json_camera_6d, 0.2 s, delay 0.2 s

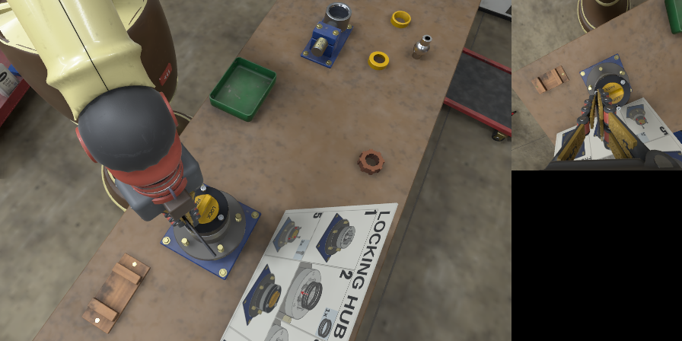R -120 75 562, -2 41 91, 78 -57 27, 4. Camera 726, 1 -40 -91
{"arm": {"position": [-0.120, 0.075, 0.562], "rotation": [-0.632, -0.711, 0.309, 0.775, -0.569, 0.274], "gripper": 0.004}}

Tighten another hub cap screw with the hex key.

{"arm": {"position": [-0.120, 0.075, 0.561], "rotation": [-0.668, -0.683, 0.296, 0.744, -0.604, 0.286], "gripper": 0.000}}
